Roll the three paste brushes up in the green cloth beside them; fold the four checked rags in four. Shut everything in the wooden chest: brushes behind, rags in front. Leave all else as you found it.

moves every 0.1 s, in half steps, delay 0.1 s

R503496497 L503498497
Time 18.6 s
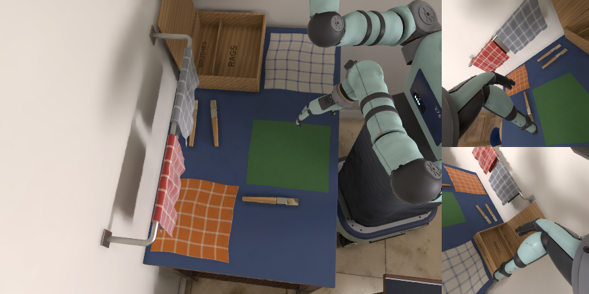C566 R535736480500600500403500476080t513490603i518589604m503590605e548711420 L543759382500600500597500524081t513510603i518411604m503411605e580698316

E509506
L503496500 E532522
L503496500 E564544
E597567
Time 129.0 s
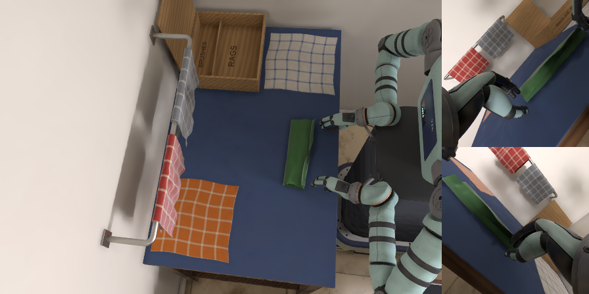C566 R563830407453588506412453511012t512527605i517552605m504552605e624811474 L552825350460590518582544463029t513481604i518440605m503440605e585784260

L480484466500530498500e513414446
L477490475500532500500
L472496483500532500500
L468500490502532500500
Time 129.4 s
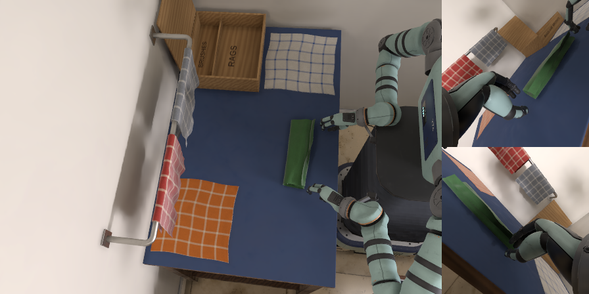C566 R563830407453588506412453511012t512527605i517552605m504552605e624811474 L547824344466590526571543444029t513481604i518440605m503440605e586767251

L467502494502530500500
L467502496502530500500
L467502498502532500500
L467500496502532500500
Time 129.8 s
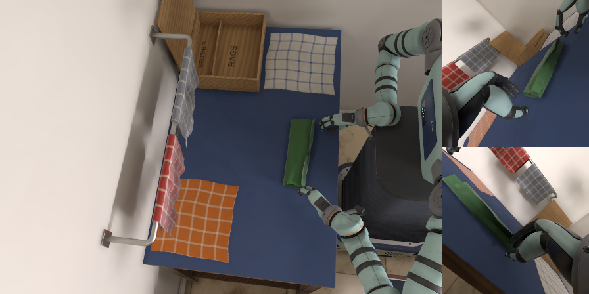C566 R563830407453588506412453511012t512527605i517552605m504552605e624811474 L540825343473590534556544429029t513481604i518440605m503440605e584760250

L465500496502530500500
L467502496502530500500
L467504496502532500500
L467504498502532500500
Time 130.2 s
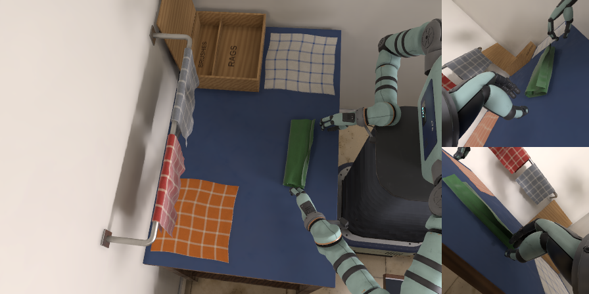C566 R563830407453588506412453511012t512527605i517552605m504552605e624811474 L532826342482589541537545419029t513481604i518440605m503440605e582763252

L467502498502530502500
L467502496502530502500e481530523
L467502496500530500500e473526528
L467502498500530500500e464520533
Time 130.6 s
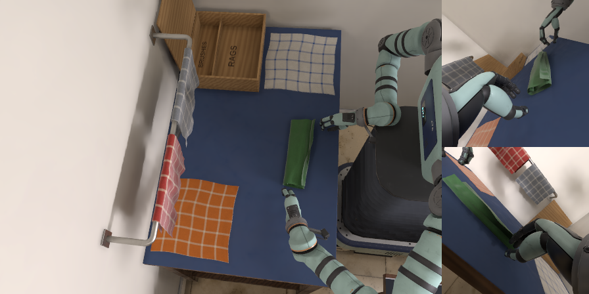C566 R563830406453588506412453511012t512527605i517552605m504552605e624810474 L524827341492589545517546413029t513481604i518440605m503440605e578769256

L467502498502528502500
L472500500502526502500
L480498501500520500500
L488498500500512500500
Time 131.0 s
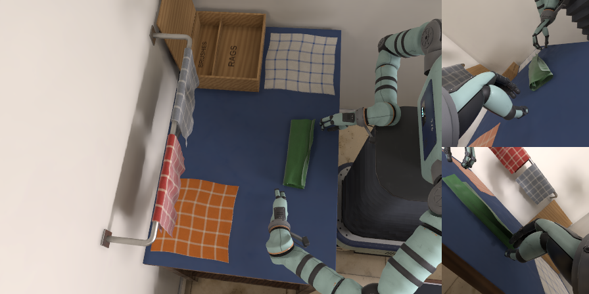C566 R563830407453588506412453511012t512527605i517552605m504552605e624811474 L518828341500588547499547412029t513481604i518440605m503440605e571772263

L496496501500506500500
hold
hold
hold
R498492500500500498500t500495499i500505500m500505500
